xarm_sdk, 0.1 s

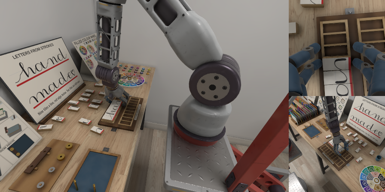R 627 -245 36, -1 -49 -87, -100 3 0, 61, tips 18 -39 146, 18 39 147, -18 40 146, -18 -39 146. Base. Camera 399 419 521, 10 -84 -54, -98 -18 9
arm.set_servo_cartesian([626.6, -245.1, 36.3, -179.7, -29.1, -92.1])
arm.set_gripper_position(413)
arm.move_thumb(18.4, -38.6, 146.3)
arm.move_index(18.4, 38.6, 146.6)
arm.move_middle(-18.4, 40.1, 146.5)
arm.move_ring(-18.4, -38.7, 146.3)
base.move(0.0, 0.0, 0.0)

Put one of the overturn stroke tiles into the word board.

arm.set_servo_cartesian([627.0, -241.9, 39.5, -178.9, -40.1, -91.5])
arm.set_gripper_position(411)
arm.move_thumb(18.4, -37.7, 146.3)
arm.move_index(18.4, 37.7, 146.6)
arm.move_middle(-18.4, 39.2, 146.5)
arm.move_ring(-18.4, -37.9, 146.4)
base.move(0.0, 0.2, 0.0)
